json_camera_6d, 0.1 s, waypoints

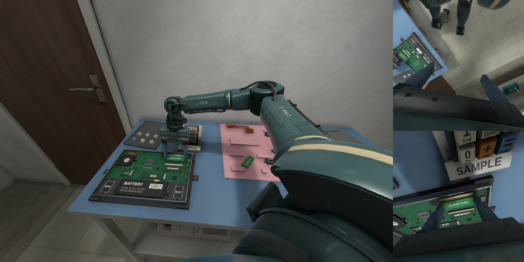R -87 103 578, -4 95 30, 100 6 -7, 72. L -304 24 55, 0 81 58, -77 37 -52, 110. Base. Head -40 36. Camera 452, 0 -81 -58
{"right": {"position": [-0.087, 0.103, 0.578], "rotation": [0.083, -0.299, 0.951, 0.996, 0.059, -0.068], "gripper": 0.072}, "left": {"position": [-0.304, 0.024, 0.055], "rotation": [0.642, 0.445, -0.624, -0.767, 0.374, -0.522], "gripper": 0.110}, "base": [0.000, 0.000, 0.000], "head": [-0.697, 0.620]}

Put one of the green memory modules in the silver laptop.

{"right": {"position": [-0.087, 0.103, 0.578], "rotation": [0.078, -0.297, 0.952, 0.996, 0.065, -0.061], "gripper": 0.075}, "left": {"position": [-0.304, 0.024, 0.055], "rotation": [0.642, 0.445, -0.624, -0.767, 0.373, -0.522], "gripper": 0.110}, "base": [0.000, 0.000, 0.000], "head": [-0.691, 0.618]}
